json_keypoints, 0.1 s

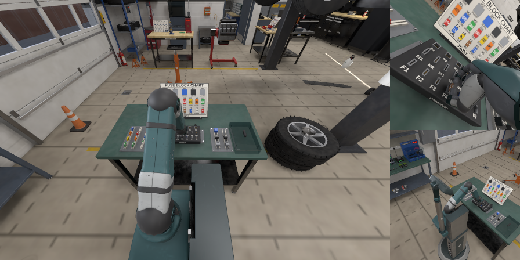R 33 -556 58, 0 0 -100, -7 -100 0, 6, tips 18 32 106, 20 61 109, 6 45 63. Base. Head -90 47. Camera -60 93 817, 0 -69 -73, -100 0 0
{"arm": {"points": [33.0, -556.0, 178.2, 33.9, -543.6, 58.1, 32.0, -569.4, 58.2], "thumb": [17.9, 32.4, 105.8], "index": [20.2, 61.4, 108.9], "middle": [6.4, 45.1, 62.9]}, "base": [0.0, 0.0, 0.000], "head": [-1.570, 0.814]}

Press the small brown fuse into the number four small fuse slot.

{"arm": {"points": [32.9, -555.4, 172.1, 33.3, -545.5, 52.1, 31.8, -565.5, 52.1], "thumb": [19.0, 46.4, 98.9], "index": [21.1, 45.4, 99.7], "middle": [6.4, 45.2, 62.9]}}
